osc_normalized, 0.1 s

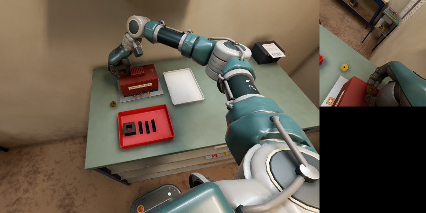R 631 -75 118, 0 0 -100, 24 97 0, 20, tips 15 31 124, 24 65 125, 6 66 125, -10 40 61, -21 40 55. Base. Head -24 57. Camera 118 -32 605, 49 -22 -84, -41 -91 0

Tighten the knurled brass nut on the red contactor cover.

[0.000, 0.000, 0.000, -0.005, -0.001, -0.242, 0.90, 0.004, 0.008, -0.003, 0.000, 0.000, 0.000, 0.001, -0.007, 0.000, 0.000, 0.003, -0.009, 0.000, 0.000, 0.000, 0.000, 0.000, 0.000, 0.000, 0.000]
